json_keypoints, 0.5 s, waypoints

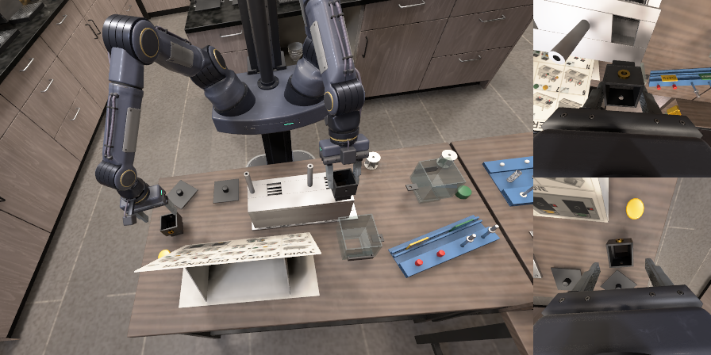R 511 -383 133, 0 0 -100, 17 -99 0, 81. L 526 173 225, 40 1 -91, -7 100 -2, 57. Base. Camera 896 22 832, -56 -7 -83, 6 99 -13
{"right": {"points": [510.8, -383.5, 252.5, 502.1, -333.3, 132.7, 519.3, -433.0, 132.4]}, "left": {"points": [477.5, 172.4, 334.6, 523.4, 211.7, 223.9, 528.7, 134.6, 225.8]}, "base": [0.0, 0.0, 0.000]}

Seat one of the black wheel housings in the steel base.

{"right": {"points": [511.0, -383.6, 252.3, 502.4, -333.4, 132.5, 519.6, -433.1, 132.2]}, "left": {"points": [434.6, 163.2, 324.7, 471.4, 197.0, 210.5, 471.4, 129.5, 210.5]}, "base": [0.1, 0.1, 0.000]}
